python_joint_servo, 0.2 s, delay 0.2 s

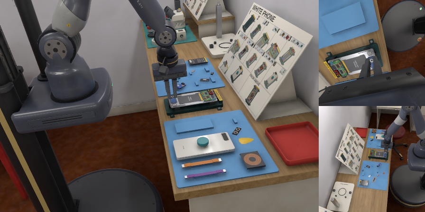R joints 3 39 115 2 26 85, 389 -14 64, 1 1 -100, -100 -1 -1, 11. Torso joints 505. Base. Camera 315 -914 593, 2 85 -53, 99 -10 -12
arm.servo_j([0.050, 0.680, 2.004, 0.027, 0.449, 1.483])
arm.gripper.move(0.011)
torso.move(0.505)
base.move(0.000, 0.000, 0.000)

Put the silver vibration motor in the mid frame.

arm.servo_j([0.084, 0.724, 1.990, 0.014, 0.418, 1.460])
arm.gripper.move(0.008)
